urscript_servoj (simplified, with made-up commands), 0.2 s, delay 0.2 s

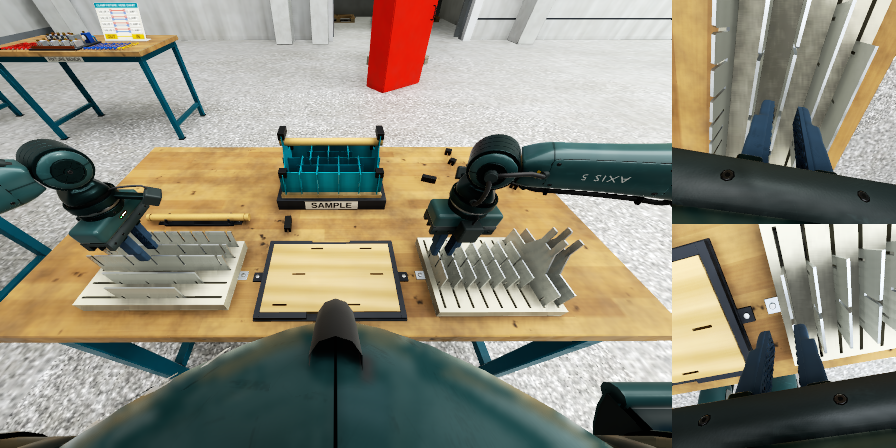R joints 102 55 -111 119 -89 77 -118, 394 -223 113, 0 1 -100, 0 -100 -1, 20. L joints 69 79 -74 109 85 -87 -60, 395 399 109, 0 0 -100, -100 0 0, 20. Torso joints 442. Base. Head 0 48. Camera 108 0 508, 67 0 -74, 0 -100 0
right: servoj([1.7754, 0.9640, -1.9371, 2.0685, -1.5593, 1.3366, -2.0605])
right: rq_move(208)
left: servoj([1.2104, 1.3802, -1.2955, 1.9027, 1.4838, -1.5176, -1.0515])
left: rq_move(209)
set_torso([0.442])
set_base([0.000, 0.000, 0.0000])
set_head([-0.0014, 0.8373])

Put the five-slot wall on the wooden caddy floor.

right: servoj([1.7453, 0.9799, -1.9530, 2.0555, -1.5966, 1.3108, -2.0813])
